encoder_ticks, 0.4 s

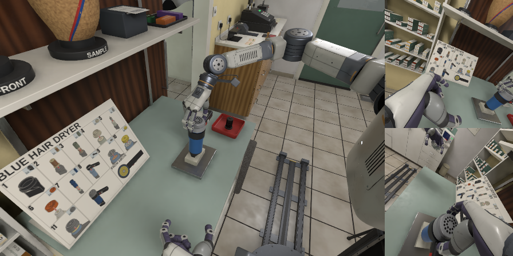R joints 94 37 -102 83 117 -50 -40, 600 -97 210, -1 0 -100, 25 97 -1, 73, tips 15 3 124, 24 90 126, 6 90 125, -10 40 66, -21 39 60. L joints -45 69 28 131 65 -19 73, 449 277 233, 30 -81 -50, -94 -35 0, 52, tips 15 -1 124, 15 -92 125, 6 -43 75, -10 -40 66, -22 -39 59. Torso joints 799. Base. Camera 364 458 688, 32 -70 -64, -90 -44 3
3119,2464,885,2991,3384,1475,1598,73,15,3,124,24,90,126,6,90,125,-10,40,66,-21,39,60,1531,2838,2370,3539,2789,1832,2876,52,15,-1,124,15,-92,125,6,-43,75,-10,-40,66,-22,-39,59,799,0,0,2048

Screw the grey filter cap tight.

3054,2285,982,2658,3508,1042,969,72,15,2,124,24,90,126,6,90,125,-10,40,66,-21,39,60,1529,2838,2371,3538,2791,1833,2874,52,15,-1,124,15,-92,125,6,-43,74,-10,-41,65,-21,-39,60,800,0,0,2048
